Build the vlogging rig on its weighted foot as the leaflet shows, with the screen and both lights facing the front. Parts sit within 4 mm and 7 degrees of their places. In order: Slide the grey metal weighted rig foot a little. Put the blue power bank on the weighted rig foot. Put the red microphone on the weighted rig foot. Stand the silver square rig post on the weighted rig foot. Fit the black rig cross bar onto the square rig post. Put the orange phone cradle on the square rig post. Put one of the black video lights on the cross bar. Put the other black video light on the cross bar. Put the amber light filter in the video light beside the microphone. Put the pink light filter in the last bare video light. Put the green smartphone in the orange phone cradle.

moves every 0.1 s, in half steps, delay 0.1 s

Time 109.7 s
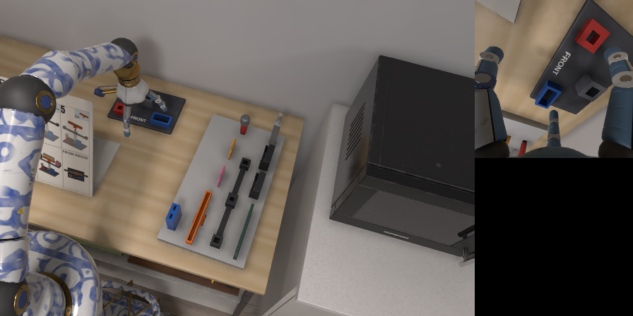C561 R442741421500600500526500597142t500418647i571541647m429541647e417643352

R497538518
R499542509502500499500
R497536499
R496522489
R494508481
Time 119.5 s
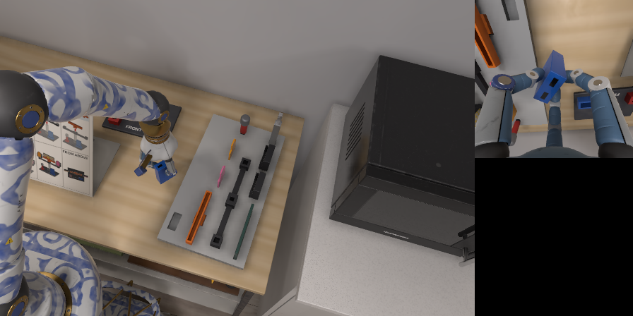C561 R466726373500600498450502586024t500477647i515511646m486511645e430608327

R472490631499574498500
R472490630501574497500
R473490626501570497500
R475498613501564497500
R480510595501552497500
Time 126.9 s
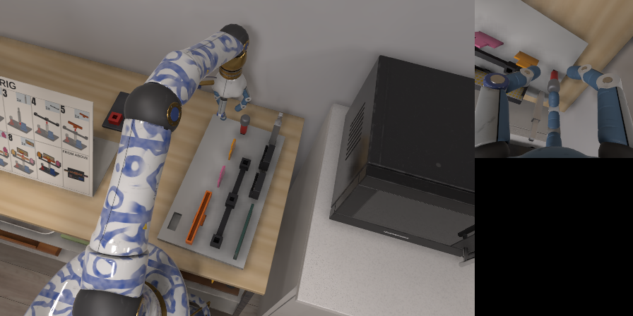C561 R511718411500600496534503594044t500470647i526515646m474515646e475633344

R509500501500508500500
R520498502502520499500
R537498503504538499500
R550502505504552499500
R557516507504554499500
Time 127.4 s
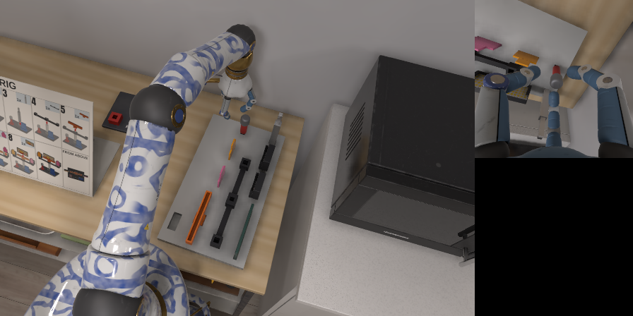C561 R518718412500600498556502583044t500470647i526515646m474515646e479636344

R551530507504548501500
R530534503504532499500
R513528500502514499500
R502516499
hold
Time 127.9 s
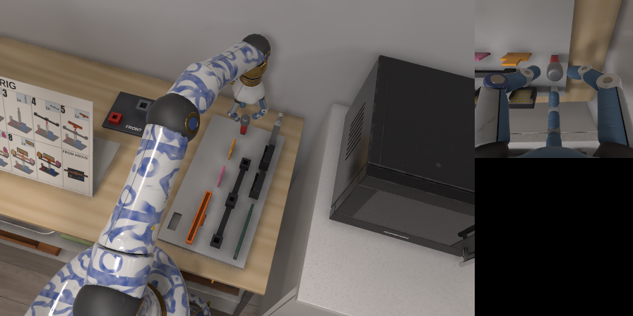C561 R525725413500600500574500567044t500470647i526515646m474515646e483643346

hold
hold
R503506501
R506514500
R506530500
R504542501
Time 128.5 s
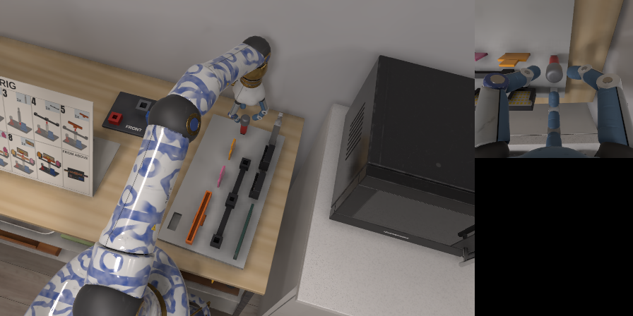C561 R525727413500600500574500567044t500470647i526515646m474515646e484645346

R501548502
R500548500
R500536500
R500524500
hold
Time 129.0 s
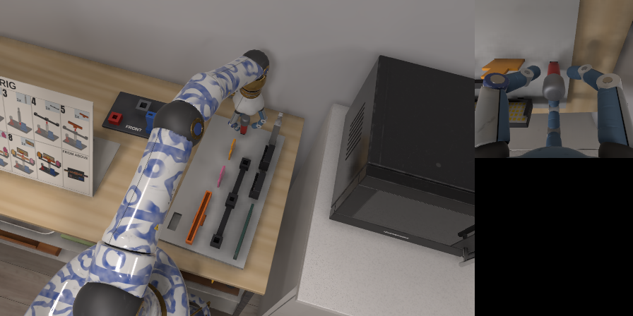C561 R526738413500600499574500567044t500470647i526515646m474515646e485650347

R499502498
Rt500503500i499499500m501499500
R500500500499500498500t500505500i497498500m503498500
Rt500505500
Rt500505500i497498500m503498500
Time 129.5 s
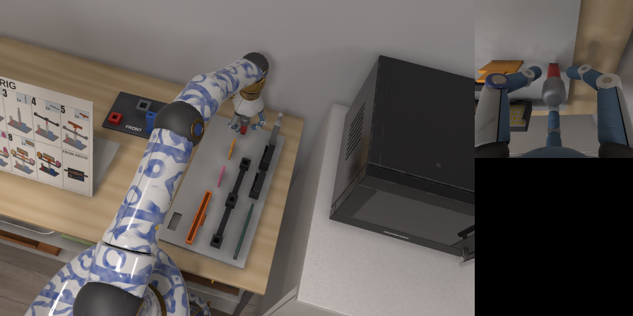C561 R526739413500600500574500567041t500472647i525514646m475515646e485650348

Rt500505500i497498500m503498500
Rt500505500i497498500m503498500
Rt500505500i497498500m503498500
Rt500505500i497498500m503498500
Rt500505500i496498500m503498500
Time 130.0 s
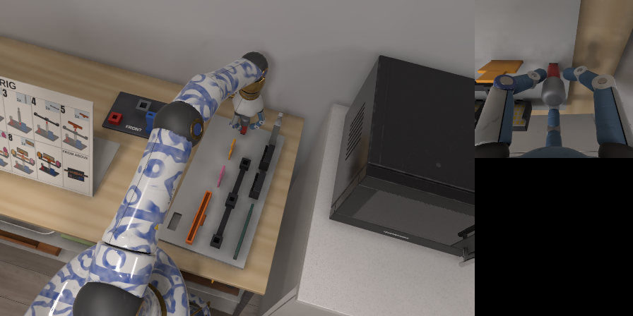C561 R526739413501600499574500567027t500481647i520511646m480512646e484650348

Rt500505500m504498500
Rt500505500i496498500
Rt500505500i496498500m504498500
Rt500501500i500499500m501500500
Rt500504498i496497498m505497498
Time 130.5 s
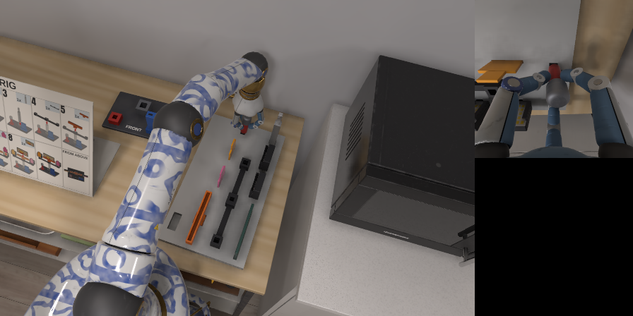C561 R526739413501600499574500567019t500486647i517510647m483510647e484650348

Rt500507496i492495495m508495495
Rm508495496
Rt500506497
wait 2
R500492500
R500486500
R500476500
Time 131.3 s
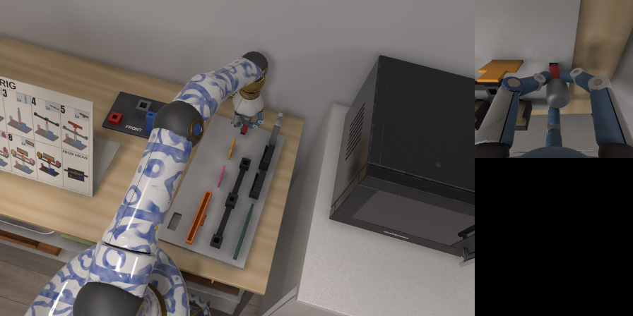C561 R526738413501600499574500567017t500487646i516509646m484509646e484650348

R500470500
R500472500
R499482498
R500490500
R500496500
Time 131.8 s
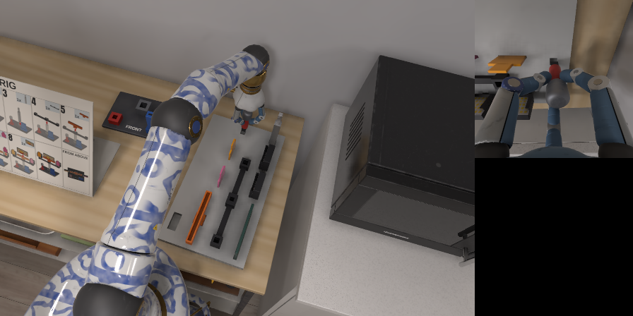C561 R526733413501600499574500567017t500487646i516509646m484509646e484647347

hold
hold
R490494501
R473490502
R449484506
R430480510502498499500
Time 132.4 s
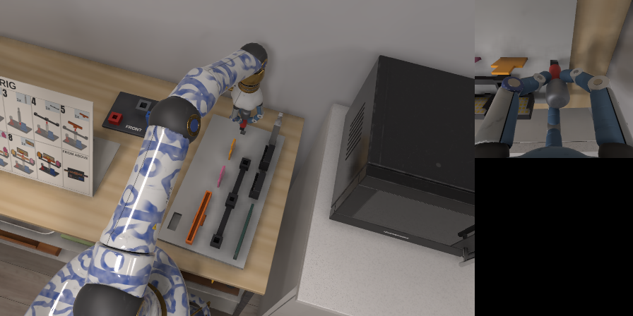C561 R522732413501600499574500567017t500487646i516509646m484509646e480644347

R407474519
R393474526
R385478534499498498500e430492505
R383482541e433508509
R387490546502498499500
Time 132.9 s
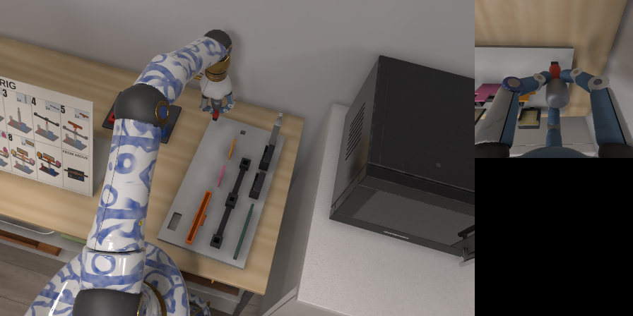C561 R496726420502600501573498568017t500487646i516509646m484509646e464639347

R389494548502498499500
R386496543
R381498534500496500500
R380498519502496499500
R378496505
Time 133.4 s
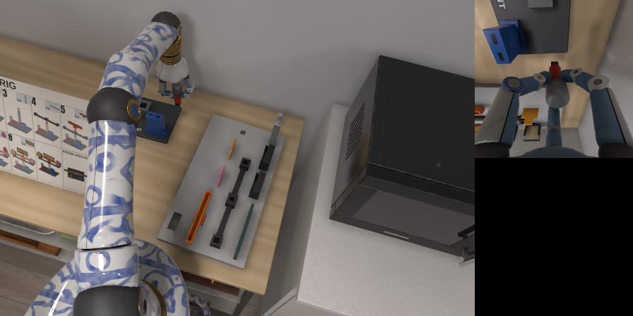C561 R466724430503600501571497570017t500487646i516509646m484509646e451646349

R379496488502498499500i493497497
R379498475
R383496468502498499500
R388498464
R402506468499498498500
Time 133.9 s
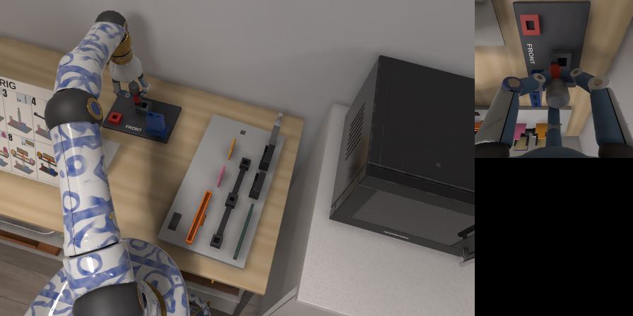C561 R435724425505600503570495571017t500487646i516510646m484509646e434640343

R424518474e450504482
R457526484500498500500
R481526493
R497516499
hold
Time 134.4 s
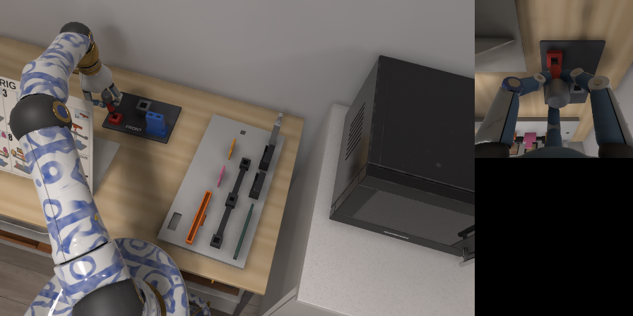C561 R421729420505600503569494572017t500487646i516510646m484509646e426641341

hold
hold
R500500500
R503504501
R504514501499500498500
